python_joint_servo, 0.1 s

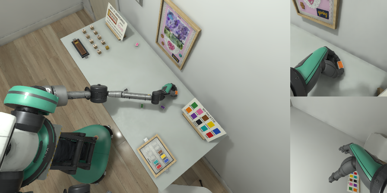R joints 60 -10 -6 127 -1 -89 101, 516 -99 558, 67 72 17, 74 -65 -13, 96, tips 15 -12 123, 21 106 124, 4 106 125, -13 107 122, -28 104 102. L joints 55 25 -24 44 -11 -55 120, 728 472 15, 69 1 -73, 2 -100 1, 14, tips 15 -27 124, 16 -68 125, 7 -44 72, -10 -40 64, -21 -39 58. Torso joints 269. Base. Camera 538 46 1004, -2 35 -94, 99 12 3
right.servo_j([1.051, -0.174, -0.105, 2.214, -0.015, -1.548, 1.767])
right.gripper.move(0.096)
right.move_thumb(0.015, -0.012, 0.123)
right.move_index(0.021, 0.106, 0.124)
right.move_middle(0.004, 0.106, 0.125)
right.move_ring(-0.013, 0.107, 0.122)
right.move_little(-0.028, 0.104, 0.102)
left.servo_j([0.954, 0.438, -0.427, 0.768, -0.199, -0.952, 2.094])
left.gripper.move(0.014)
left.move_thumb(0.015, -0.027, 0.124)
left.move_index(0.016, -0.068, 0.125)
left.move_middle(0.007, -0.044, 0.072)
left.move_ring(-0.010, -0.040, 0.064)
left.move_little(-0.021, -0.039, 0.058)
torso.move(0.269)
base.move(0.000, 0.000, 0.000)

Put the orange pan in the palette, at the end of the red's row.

right.servo_j([1.052, -0.174, -0.105, 2.215, -0.016, -1.549, 1.767])
left.servo_j([0.919, 0.477, -0.442, 0.890, -0.146, -1.011, 2.065])
left.gripper.move(0.000)
left.move_thumb(0.015, -0.034, 0.123)
left.move_index(0.016, -0.063, 0.124)
left.move_middle(0.007, -0.044, 0.069)
left.move_ring(-0.010, -0.040, 0.061)
left.move_little(-0.020, -0.039, 0.056)
